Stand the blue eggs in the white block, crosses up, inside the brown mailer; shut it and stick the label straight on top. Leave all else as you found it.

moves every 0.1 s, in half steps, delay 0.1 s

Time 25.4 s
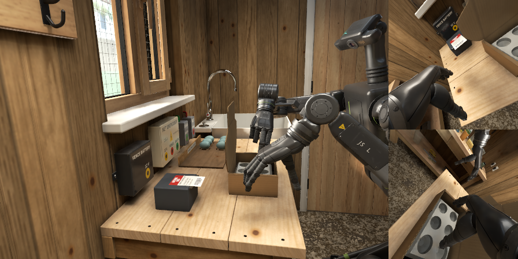C513 R558569477482598503475498403096t515489624i524604625m506604625r490541564l479539557e598548568 L547573406500600500597500475096t515512623i521394624m504394625r487393622l472396602e621573366

R502498502l500500502
hold
R502498502
Ri499501500m500493500
Rt500499500i496501500m499471494
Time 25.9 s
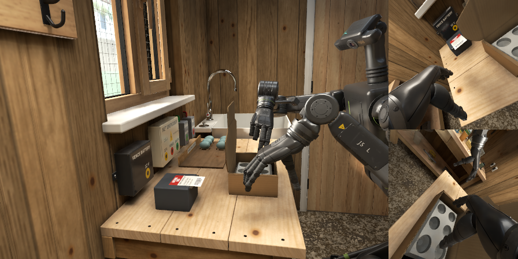C513 R558569477482598503475499403096t515489624i524604625m506604625r490540566l478539559e598546567 L547573406500600500597500475096t515512623i521394624m504394625r487393622l472396602e621573366

Ri494501499m499448474
Ri493501499m500452459
Rt500499500i498502499m500473460
Ri498503499m500492479
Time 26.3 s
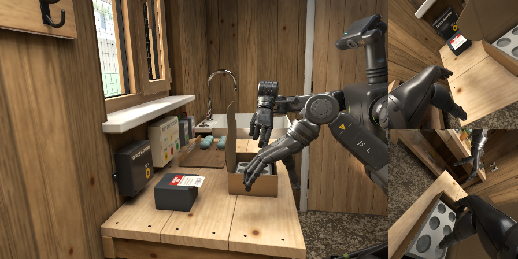C513 R558569477482598503475499403074t516489623i518602625m505552600r490541566l478539559e598546568 L547573406500600500597500475096t515512623i521394624m504394625r487393622l472396602e621573366

Rm501497493
Rm501499495
hold
B499502500
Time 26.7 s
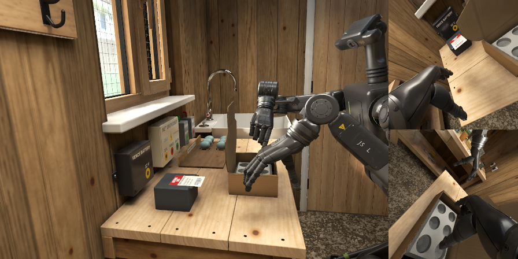C513 R558569477482598503475499403071t516488623i516605624m506543577r490541566l478539559e598546568 L547573406500600500597500475096t515512623i521394624m504394625r487393622l472396602e621573366

B495510500
B489523501
B482536502
B478544502
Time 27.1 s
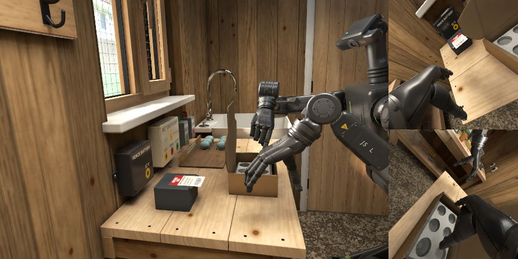C513 R559569474482598502475498403071t515488623i516605624m507543574r490541566l478539559e599546563 L548573402500600499597499475096t515512623i521394624m504394625r487393622l472396602e622573361

B476548502
B478545502
B482537502
B488525501
